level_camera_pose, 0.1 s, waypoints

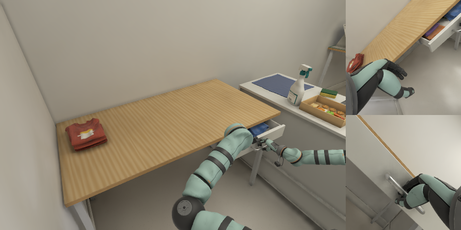R 486 829 893, -33 75 58, -36 -66 66, 6, tips 13 29 105, 18 50 106, 4 45 103. L 191 621 586, 16 98 -11, 48 -17 -86, 33, tips 13 -17 104, 18 -62 106, 4 -62 105. Base. Camera 1523, -2 55 84, 100 4 0
R621707473467575558464434566006t500500500i500500500m500500500 L548655397516598489548483414033t500500500i500500500m500500500 B500500500

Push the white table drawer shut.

R619707477468575558463434566017t500499500i500502500m500520506 L547655397516598490548483414032i500499500
